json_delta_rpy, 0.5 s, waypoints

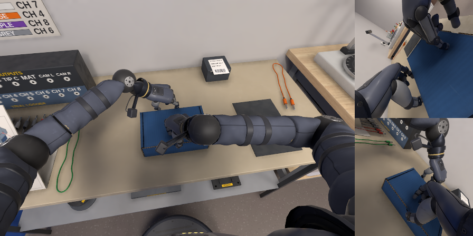R 415 -43 90, 1 4 -100, 93 37 3, 26, tips 15 18 124, 15 74 125, 6 44 74, -10 40 66, -21 39 60. L 574 -40 68, 24 -14 -96, 12 99 -12, 36, tips 15 -12 124, 15 -82 125, 6 -44 74, -10 -40 66, -21 -39 59. Camera 123 -11 616, 58 -9 -81, -15 -99 0

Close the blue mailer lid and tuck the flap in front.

{"right": {"position": {"x": -1.2, "y": 0.3, "z": -5.4}, "rotation": {"roll": -0.5, "pitch": 1.5, "yaw": 0.5}, "thumb": {"thumb_x": 0.2, "thumb_y": 0.7, "thumb_z": 0.2}, "index": {"index_x": -0.2, "index_y": -0.9, "index_z": 0.4}, "middle": {"middle_x": 0.0, "middle_y": 0.1, "middle_z": -0.2}, "ring": {"ring_x": 0.0, "ring_y": 0.0, "ring_z": -0.6}, "little": {"little_x": -0.6, "little_y": 0.1, "little_z": -0.3}}, "left": {"position": {"x": 0.1, "y": -0.2, "z": 0.2}, "thumb": {"thumb_x": 0.0, "thumb_y": -0.9, "thumb_z": 0.0}, "index": {"index_x": 0.0, "index_y": 1.0, "index_z": 0.0}, "middle": {"middle_x": 0.0, "middle_y": 0.0, "middle_z": 0.1}, "ring": {"ring_x": 0.0, "ring_y": -0.4, "ring_z": -0.4}, "little": {"little_x": 0.2, "little_y": 0.0, "little_z": 0.0}}}
